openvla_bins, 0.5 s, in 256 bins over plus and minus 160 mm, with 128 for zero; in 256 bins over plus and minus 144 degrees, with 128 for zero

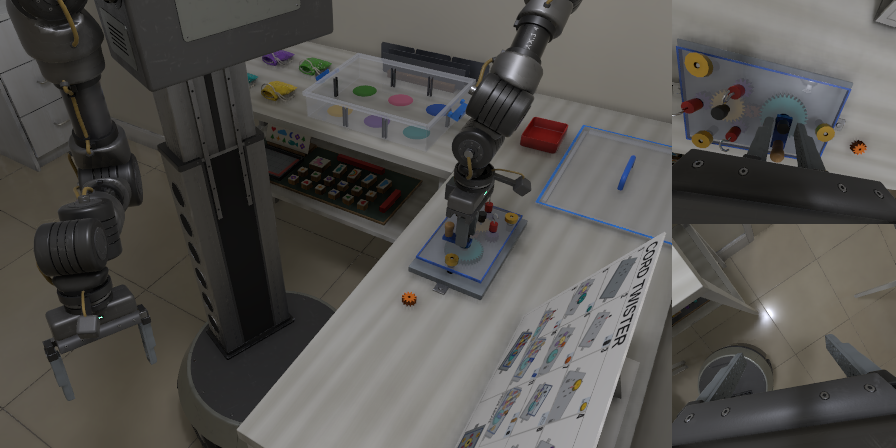R -333 218 841, 8 90 42, -81 30 -51, 110. L 249 20 1092, 4 77 64, -55 55 -63, 30. Base. Camera 789, -4 -77 -64

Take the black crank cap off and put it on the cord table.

128 128 128 128 128 128 255 128 128 128 128 128 128 0 128 128 128
